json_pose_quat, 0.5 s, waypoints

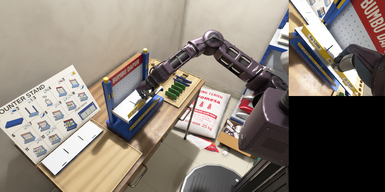R 575 -43 179, -11 -12 -99, 99 -3 -11, 0, tips 13 32 105, 17 44 106, 3 44 105, -11 41 102, -23 41 92. Base. Camera 291 555 873, 30 -63 -72, -90 -44 0
{"arm": {"position": [0.575, -0.043, 0.179], "rotation": [0.003, 0.711, 0.698, -0.083], "gripper": 0.000, "thumb": [0.013, 0.032, 0.105], "index": [0.017, 0.044, 0.106], "middle": [0.003, 0.044, 0.105], "ring": [-0.011, 0.041, 0.102], "little": [-0.023, 0.041, 0.092]}, "base": [0.000, 0.000, 0.000]}

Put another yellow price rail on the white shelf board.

{"arm": {"position": [0.570, -0.042, 0.175], "rotation": [0.040, 0.724, 0.687, -0.048], "thumb": [0.012, 0.044, 0.100], "index": [0.017, 0.041, 0.104], "middle": [0.003, 0.044, 0.104], "ring": [-0.010, 0.039, 0.101], "little": [-0.023, 0.042, 0.092]}}
